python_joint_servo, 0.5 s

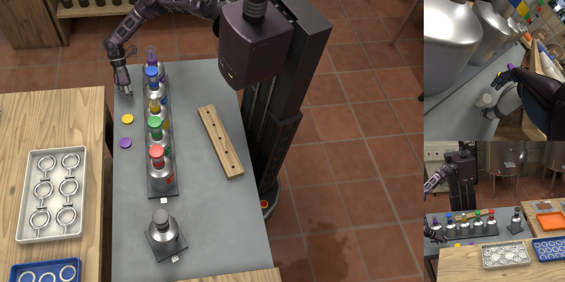R joints 40 64 -81 61 136 -55 -114, 374 -372 55, -1 0 -100, 18 98 0, 49, tips 13 8 105, 20 68 105, 5 70 105, -8 34 55, -18 33 50. Torso joints 777. Base. Camera 543 658 1250, -27 -45 -85, -89 45 4
arm.servo_j([0.706, 1.113, -1.416, 1.069, 2.367, -0.955, -1.987])
arm.gripper.move(0.049)
arm.move_thumb(0.013, 0.008, 0.105)
arm.move_index(0.020, 0.068, 0.105)
arm.move_middle(0.005, 0.070, 0.105)
arm.move_ring(-0.008, 0.034, 0.055)
arm.move_little(-0.018, 0.033, 0.050)
torso.move(0.777)
base.move(0.000, 0.000, 0.000)

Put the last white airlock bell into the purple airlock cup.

arm.servo_j([0.671, 1.071, -1.396, 1.002, 2.385, -0.952, -2.034])
arm.gripper.move(0.033)
arm.move_thumb(0.013, 0.015, 0.105)
arm.move_index(0.020, 0.059, 0.105)
arm.move_middle(0.005, 0.060, 0.105)
arm.move_little(-0.017, 0.033, 0.050)
